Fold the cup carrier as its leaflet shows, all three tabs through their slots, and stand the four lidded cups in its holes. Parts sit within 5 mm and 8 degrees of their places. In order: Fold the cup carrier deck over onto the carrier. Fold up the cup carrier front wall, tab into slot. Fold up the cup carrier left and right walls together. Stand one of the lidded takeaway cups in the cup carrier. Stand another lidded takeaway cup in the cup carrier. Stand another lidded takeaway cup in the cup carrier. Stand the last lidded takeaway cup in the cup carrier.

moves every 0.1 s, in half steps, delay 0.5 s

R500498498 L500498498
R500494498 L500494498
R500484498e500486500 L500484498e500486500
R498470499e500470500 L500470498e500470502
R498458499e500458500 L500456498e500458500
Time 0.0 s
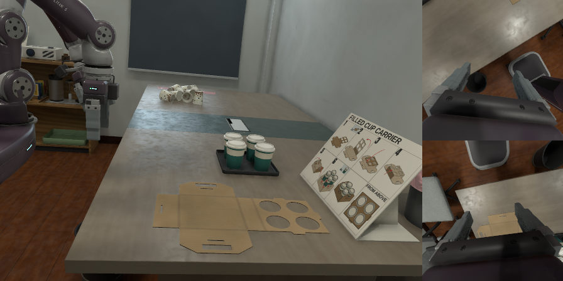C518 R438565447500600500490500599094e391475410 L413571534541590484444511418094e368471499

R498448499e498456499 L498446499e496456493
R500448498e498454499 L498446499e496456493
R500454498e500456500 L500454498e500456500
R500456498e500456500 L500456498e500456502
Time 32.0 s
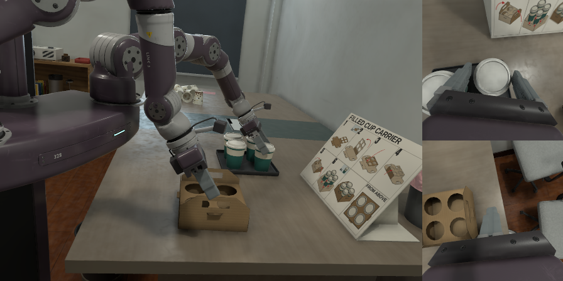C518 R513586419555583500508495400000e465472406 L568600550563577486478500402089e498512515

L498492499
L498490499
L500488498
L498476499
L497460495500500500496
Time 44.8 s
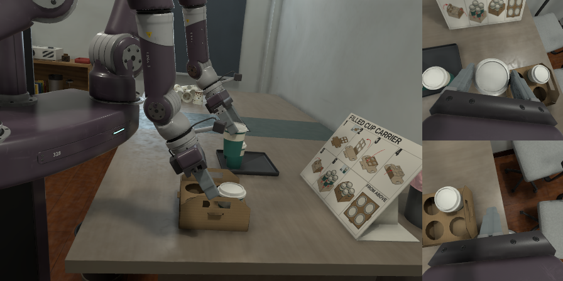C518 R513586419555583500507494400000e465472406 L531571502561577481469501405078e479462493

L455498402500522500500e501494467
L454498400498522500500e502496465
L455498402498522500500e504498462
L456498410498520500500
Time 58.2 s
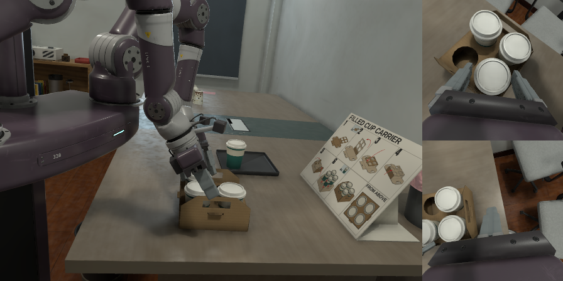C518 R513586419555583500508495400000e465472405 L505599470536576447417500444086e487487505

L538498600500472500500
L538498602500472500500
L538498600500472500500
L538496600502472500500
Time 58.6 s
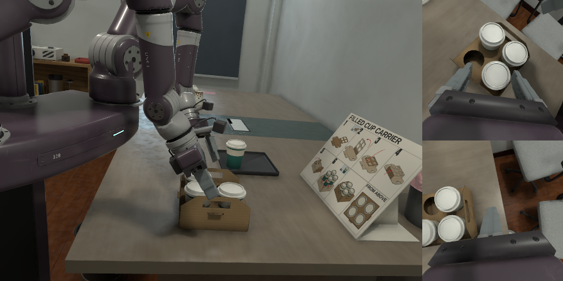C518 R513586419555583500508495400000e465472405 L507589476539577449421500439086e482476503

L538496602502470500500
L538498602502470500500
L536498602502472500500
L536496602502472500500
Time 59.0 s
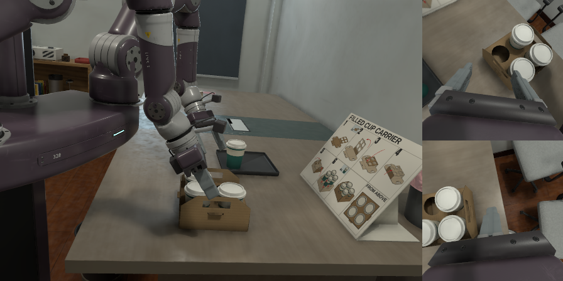C518 R513586419555583500508495400000e465472405 L515587497548576457434499425086e479476508

L536496602502470500500
L536498601502470500500
L534504593502474500500
L528510578502478500500
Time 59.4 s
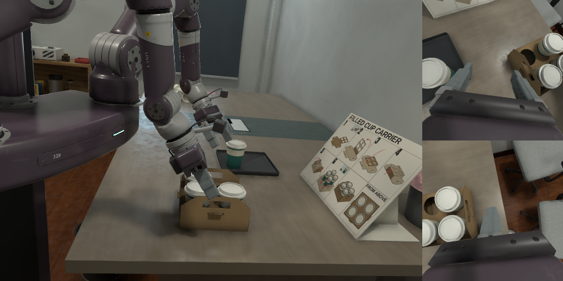C518 R513586419555583500508495400000e465472405 L523587518556577468451499413086e479479513

L515508548504484499500
L505502519
hold
hold
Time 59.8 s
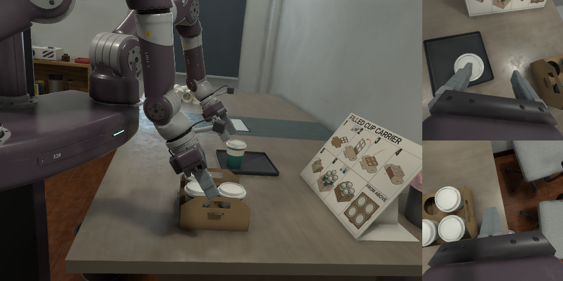C518 R513586419555583500508495400000e465472405 L531587540561577479469499405086e479485517

hold
hold
L508518498500500500508
L518538496
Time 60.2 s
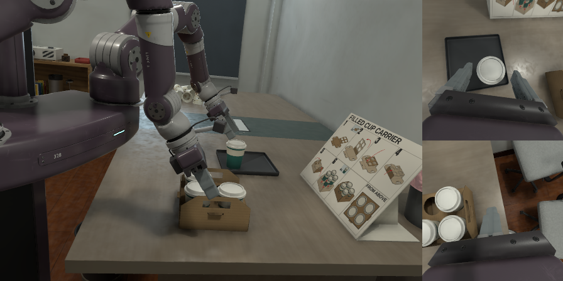C518 R513586419555583500508495400000e465472405 L535589551563577487480500402086e480490520

L525550494
L525548492
L513530495
L503510497
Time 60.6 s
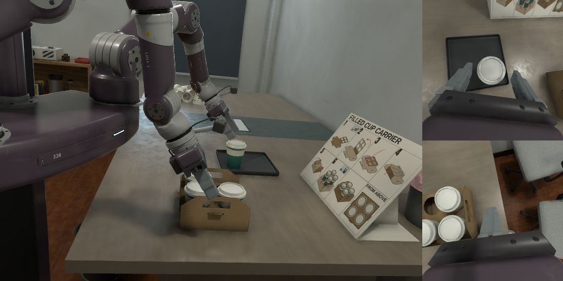C518 R513586419555583500508495400000e465472405 L535589551563577487480500402086e480490520

hold
hold
L500494498500500500481
L500492498
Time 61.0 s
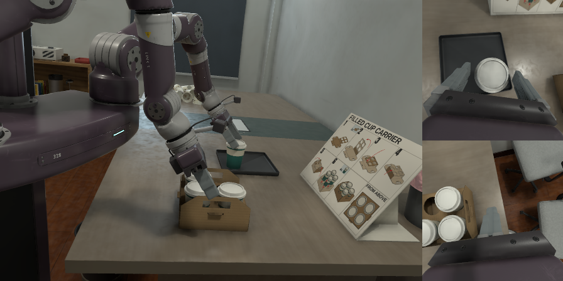C518 R513586419555583500508495400000e465472405 L539597551563577487480500402094e484499521

L498492499
L498488499
L498476499500500500496
L499462496
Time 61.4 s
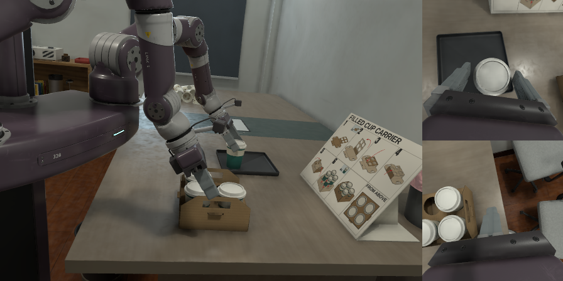C518 R513586419555583500508495400000e465472405 L540600550563577487480500402094e484500521

L495440481500504498500
L491428463500508498500
L487434435500512500500
L486448411500516500500
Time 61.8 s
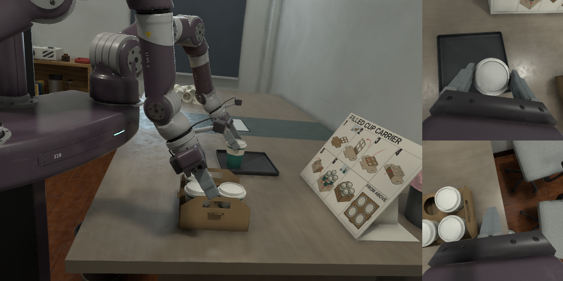C518 R513586419555583500508495400000e465472405 L540599550563577487480500402078e484499521

L483458401498520500500
L483462399498520500500
L480462398498520500500
L482462397498520499500
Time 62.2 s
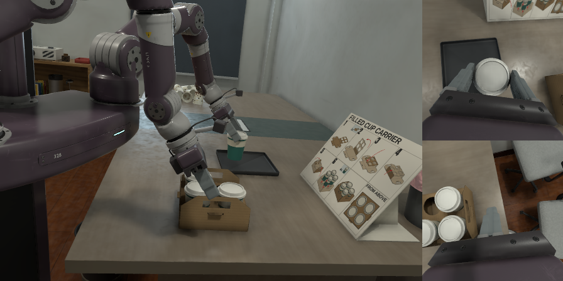C518 R513586419555583499507494400000e465472405 L540588547563576486478500402078e483489517

L480466398498520499500
L480472398498520500500e505464460
L480480398500522500500e507470461
L480488398500520500500e510478463
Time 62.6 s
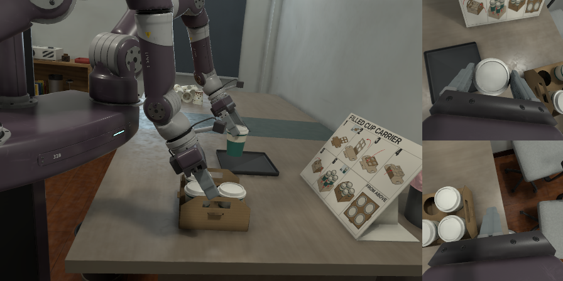C518 R513586419555583500507495400000e465472405 L537580530561577480468500405078e482476509

L480494398498520500500e508484463
L480494398498520500500e510486463
L481496400498520500500e510490463
L481496408498518500500e510492465
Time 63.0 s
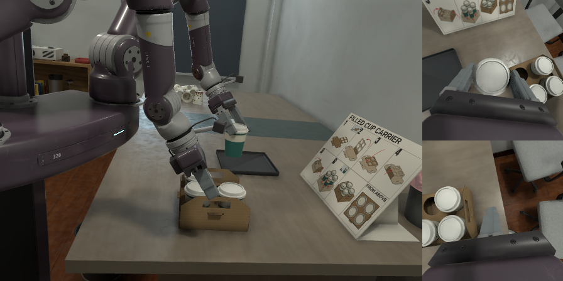C518 R513586419555583500508494400000e465472406 L533572507557577471454500411078e482466499

L486498440498512499500e510496479
L492498475
L497498495500502500500
hold
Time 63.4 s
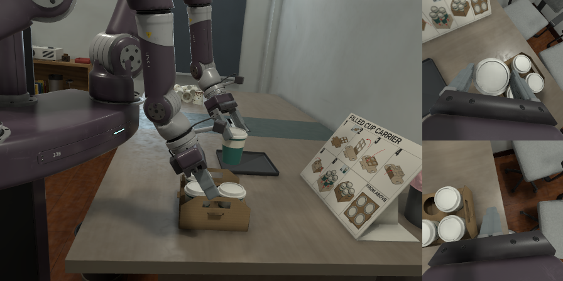C518 R513586419555583500508494400000e465472406 L530571485552577463442500419078e483461490

hold
hold
hold
L498526499
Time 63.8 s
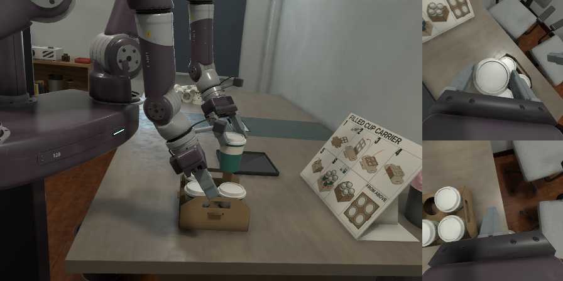C518 R513586419555583500508495400000e465472406 L528571473549576458435500424078e485460485

L498554499
L498572499
L498578500
L498578499
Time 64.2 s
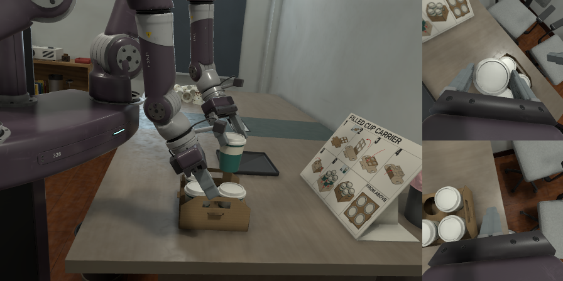C518 R513586419555583500508495400000e465472406 L528571473549577458435500424078e485460485

L496572499
L496558499
L496542499
L496526499500500500500
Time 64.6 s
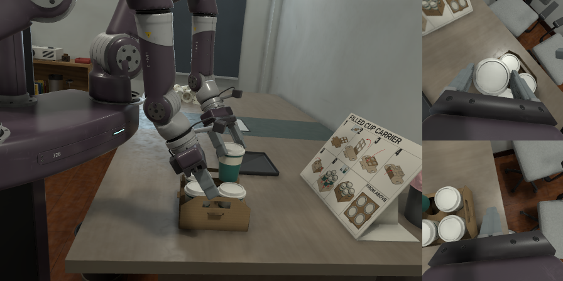C518 R513586419555583500508495400000e465472406 L528581472548577458434500424078e490468489

L496514499
L498506499
L498500499
hold
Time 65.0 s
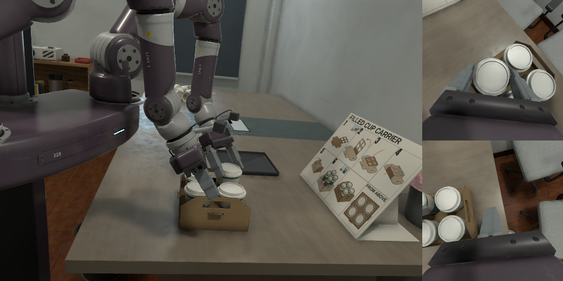C518 R513586419555583500508495400000e465472406 L528595472548577458434500424078e496483494

hold
R498498499500500500540 L498498499500500500514
R498498499500500500540 L498496499500500500508
R498498499500500500540 L498494499
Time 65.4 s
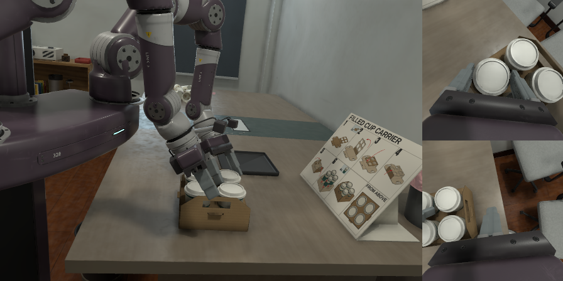C518 R513586419555583500508495400000e465472406 L528600472549576458434500424078e497487495

R498498499500500500540 L498488499
R498498499500500500531 L498472499
L498452500
L491436506
L481432515
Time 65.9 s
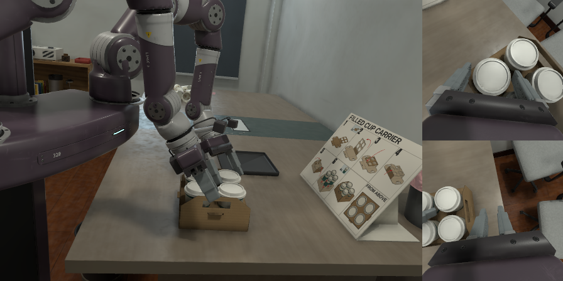C518 R513586419555584500508495400025e465472406 L528600472549576458434500424091e497487495

L467438526
L455450537
L448458543
L450462540
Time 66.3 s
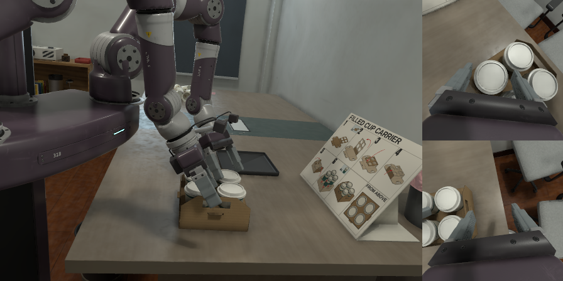C518 R513586419555584499508494400080e465472406 L528595473549576458435500424086e495482494

L467476526
L486490509
R500500498
L500498500
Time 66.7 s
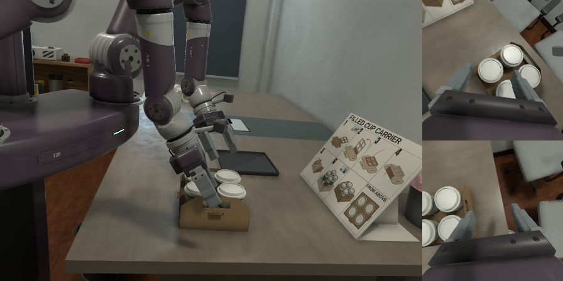C518 R513586419555584499508494400080e465472406 L521582478549576458435500424086e486470495

hold
hold
hold
hold
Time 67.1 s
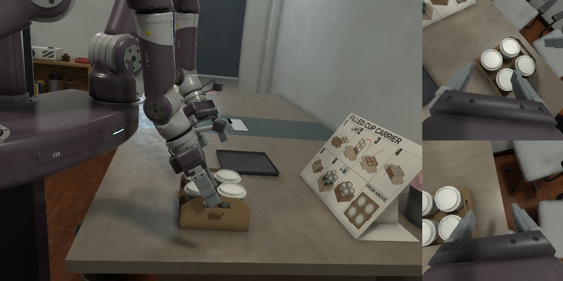C518 R513586419555584499508494400080e465472406 L514577484549576458435500424086e478465497

hold
hold
hold
hold
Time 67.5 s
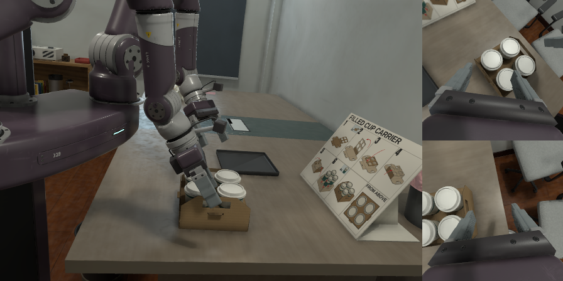C518 R513586419555584499508494400080e465472406 L514577484548576458434500425086e478465497

hold
hold
hold
hold
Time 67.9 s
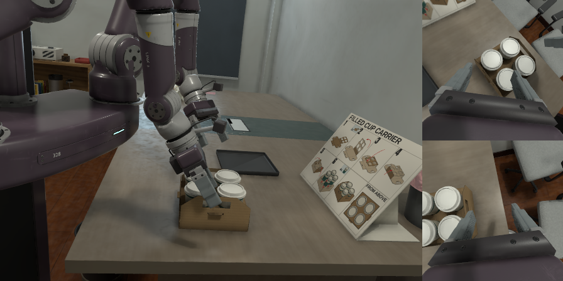C518 R513586419555584499508494400080e465472406 L514577484548576458434500425086e478465497

hold
hold
hold
hold
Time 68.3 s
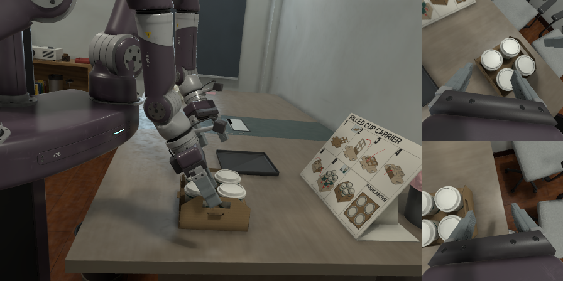C518 R513586419555584499508494400080e465472406 L514577484548576458434500424086e478465497

done
